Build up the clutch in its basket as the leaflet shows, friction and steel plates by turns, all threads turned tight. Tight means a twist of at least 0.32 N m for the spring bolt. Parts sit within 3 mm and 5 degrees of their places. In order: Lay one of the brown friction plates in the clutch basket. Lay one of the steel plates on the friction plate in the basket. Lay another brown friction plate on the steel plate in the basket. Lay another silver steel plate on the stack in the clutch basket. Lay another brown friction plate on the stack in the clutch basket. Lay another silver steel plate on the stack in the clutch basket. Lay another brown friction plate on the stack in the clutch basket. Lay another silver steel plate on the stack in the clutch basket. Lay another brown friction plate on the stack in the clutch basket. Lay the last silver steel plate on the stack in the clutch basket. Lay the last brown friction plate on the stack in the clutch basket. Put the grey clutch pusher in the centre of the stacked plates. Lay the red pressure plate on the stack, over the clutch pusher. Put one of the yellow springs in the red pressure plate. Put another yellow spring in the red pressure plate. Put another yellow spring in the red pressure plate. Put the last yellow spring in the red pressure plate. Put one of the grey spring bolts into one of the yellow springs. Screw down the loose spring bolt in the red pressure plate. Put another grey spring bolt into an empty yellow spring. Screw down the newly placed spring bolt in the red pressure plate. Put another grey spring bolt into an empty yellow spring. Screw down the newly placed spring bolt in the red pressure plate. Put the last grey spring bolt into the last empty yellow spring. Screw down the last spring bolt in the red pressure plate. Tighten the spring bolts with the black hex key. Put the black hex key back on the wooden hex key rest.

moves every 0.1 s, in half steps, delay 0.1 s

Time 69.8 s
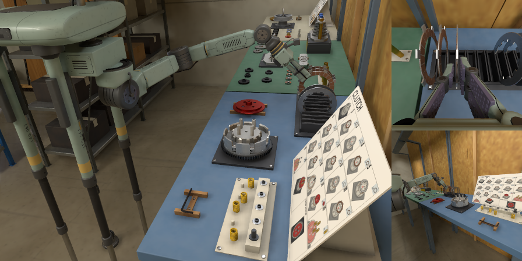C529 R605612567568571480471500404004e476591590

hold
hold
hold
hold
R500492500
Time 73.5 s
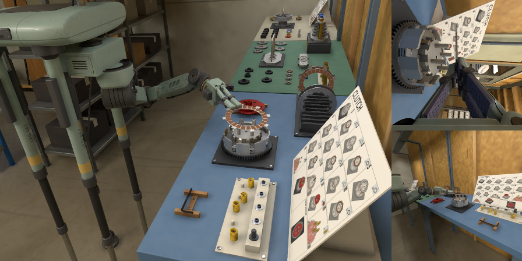C529 R524610499547514413507401488002e426636598

R500510500
R500522500
R500538500
R500548500
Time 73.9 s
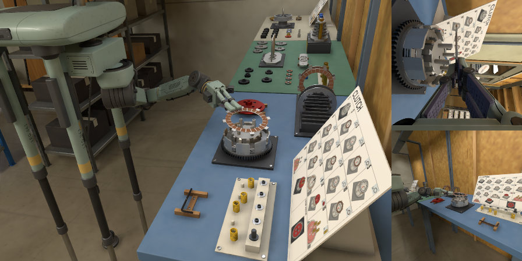C529 R524616499547513413507401488002e424639597

R500544500
R500534500
R500522500
R500512500
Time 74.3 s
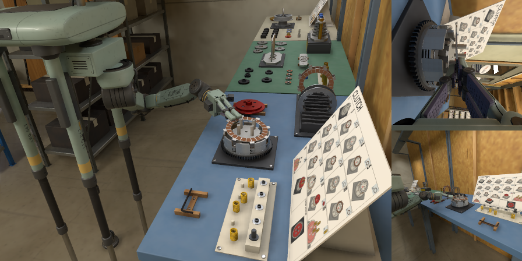C529 R524622498547514413507401488002e422644594

R500506500
hold
hold
hold
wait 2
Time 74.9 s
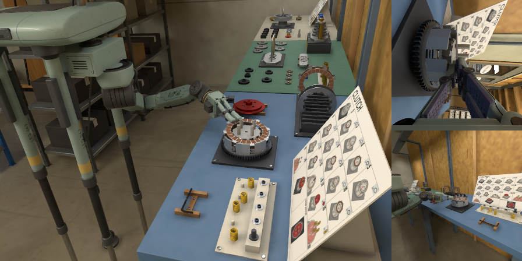C529 R524623498547514413507401488002e421644594

R498498501
hold
R500498500
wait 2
R500498500500500500510
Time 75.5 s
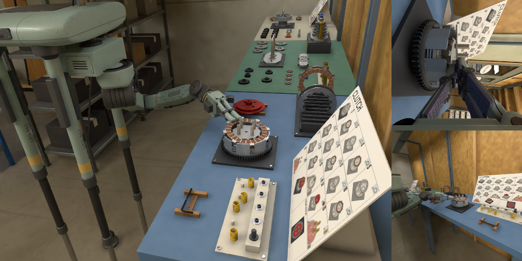C529 R524623498547514413507401488002e421644594

R500498500500500500503
R500496500
R498496501
R493496508
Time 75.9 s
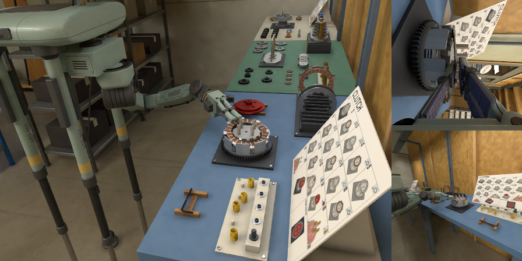C529 R524622499547514413507401488008e422643595

R489496518
R490496522
R489496520
R494500513
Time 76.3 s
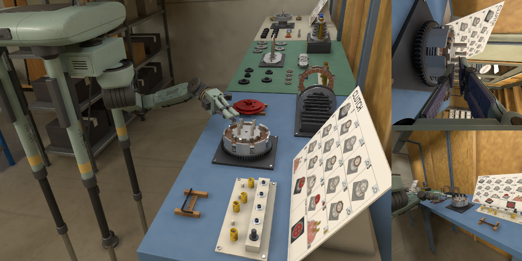C529 R522621503547514413507401488008e417644594

hold
hold
R500500500
R498498501
R498490504
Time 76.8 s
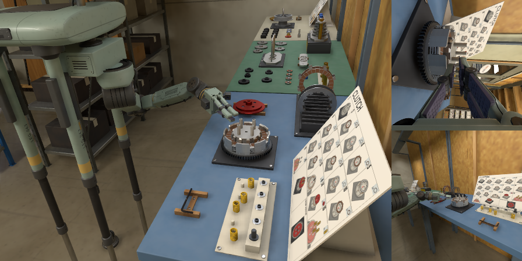C529 R522621503547514413507401488008e417644594

R499482505e502496503
R503470512505498497500e508484509
R511460519510498494500
R531460526521496488500
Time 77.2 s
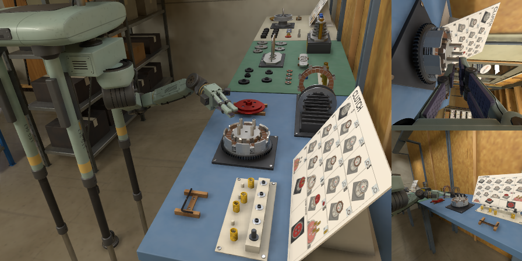C529 R523614507548517414504402482008e419640596

R551470528529492483500
R570480529539492480500
R585486531548492475505
R591492533552492474500
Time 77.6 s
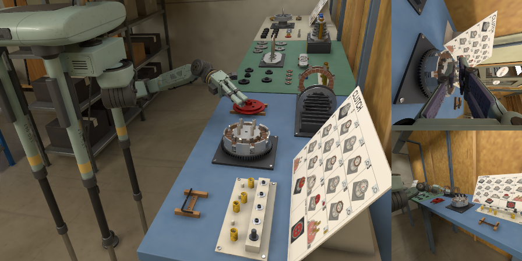C529 R536611512555532423493410457009e430623603

R591494533553492476500
R594494533556496477500
R594494533558498480500
R592494534557500483500
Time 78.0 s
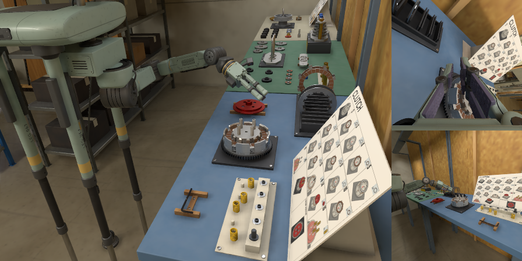C529 R556609519563550441481436425013e445602605

R591494533558500485500
R592494534559502486500
R592494534558504489500
R582496533554506494500
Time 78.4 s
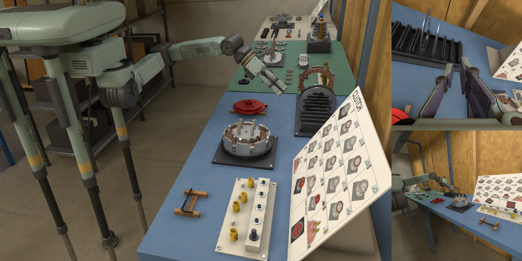C529 R575607526567564463475474407013e460585599

R569496527546504496500
R550498522533502497500
R531502514521502497500
R515504510511500498500
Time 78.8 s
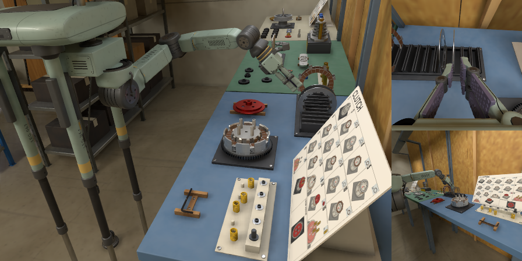C529 R586606530568570478471498404013e469576592

hold
hold
hold
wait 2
R500502500
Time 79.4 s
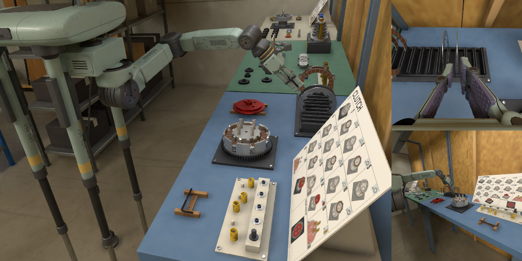C529 R587607531568571480472500404013e470576592

hold
hold
hold
R506506499
R513514495
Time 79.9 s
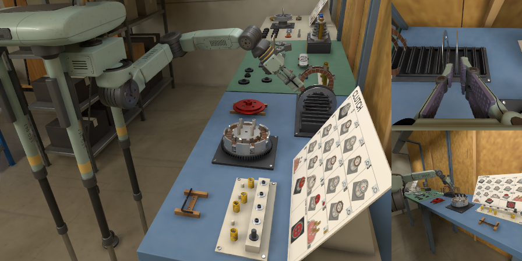C529 R587608531568571480472500404013e470576592

R523524491
R529530490
R525528492
R518520494
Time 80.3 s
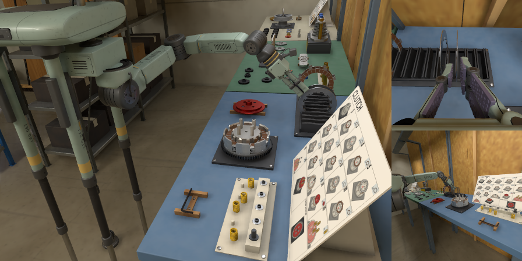C529 R592613529568571479471499404013e475579589

R508508498502500499500
hold
hold
R500500500500500500487
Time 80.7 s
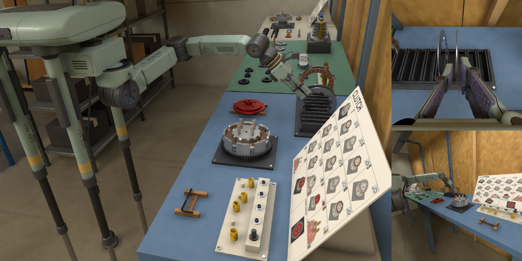C529 R593614528568571480471500404013e476579589

hold
hold
hold
hold
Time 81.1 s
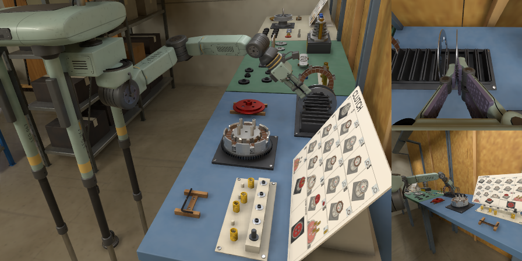C529 R593614529568571480471500404002e476579589

hold
hold
R500492500
R498482501
R494464501
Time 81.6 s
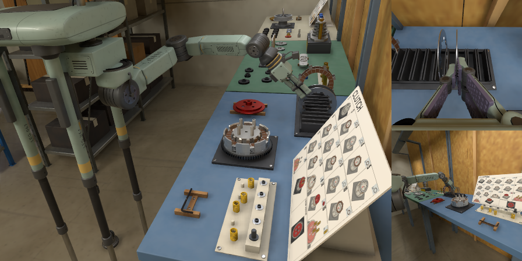C529 R593613529568571480471500404002e476579589

R485452506
R465442511
R442438520
R417444528497500502500
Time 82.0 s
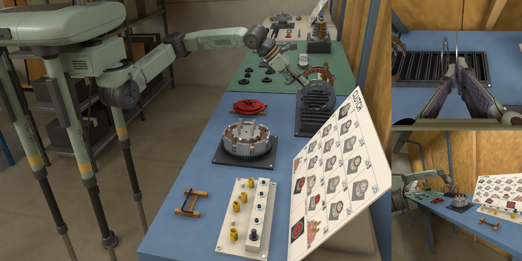C529 R588603530568571480472500404002e470573591

R399448533493500504500
R397456530487500505500
R397462523477500509500
R408476501464500514500
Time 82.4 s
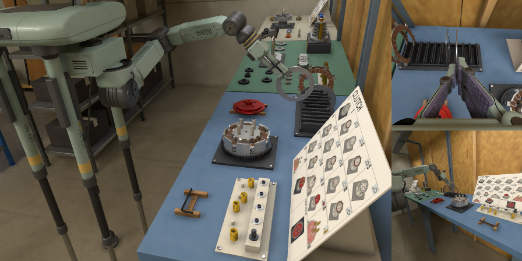C529 R567592536566571476472493404002e451573600

R418486478453498518500
R427496454445498521500
R433502437441498523500
R437512428440498524500
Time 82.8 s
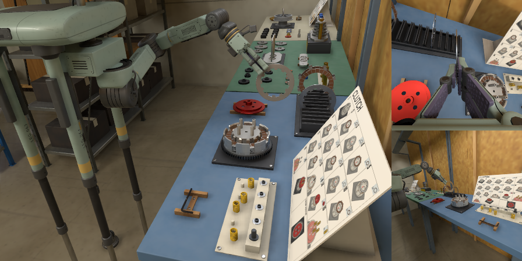C529 R550590530558566453476458412002e443584604

R436520426441498523500
R434530423439498522500
R435536424439496522500
R439546427439498522500
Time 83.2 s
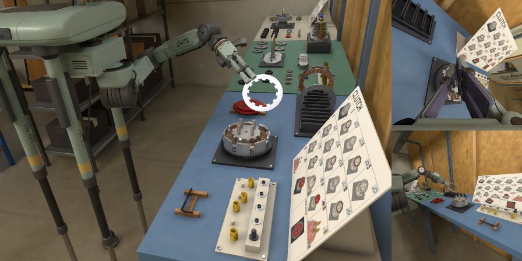C529 R537594514551548429488422438002e437602606

R443554434441498523500
R453558444445498521500
R465552460455498517500
R479538475468500512500
